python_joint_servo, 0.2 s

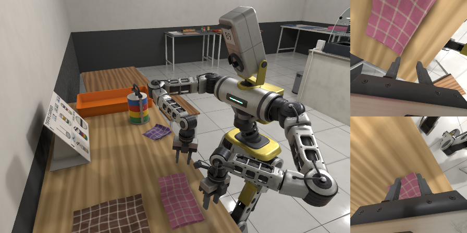R joints 88 28 -104 120 -104 81 43, 348 -74 69, 9 -4 -99, -77 63 -10, 42. L joints 63 49 -73 116 68 -90 -25, 405 183 68, 10 -2 -99, -99 -2 -10, 42. Torso joints 397. Base. Camera 848 592 760, -50 -73 -48, -82 57 0
right.servo_j([1.543, 0.496, -1.810, 2.091, -1.813, 1.413, 0.742])
right.gripper.move(0.042)
left.servo_j([1.107, 0.862, -1.282, 2.025, 1.188, -1.575, -0.442])
left.gripper.move(0.042)
torso.move(0.397)
base.move(0.000, 0.000, 0.000)

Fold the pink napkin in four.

right.servo_j([1.534, 0.538, -1.782, 2.067, -1.749, 1.399, 0.735])
left.servo_j([1.116, 0.839, -1.270, 1.988, 1.253, -1.629, -0.380])
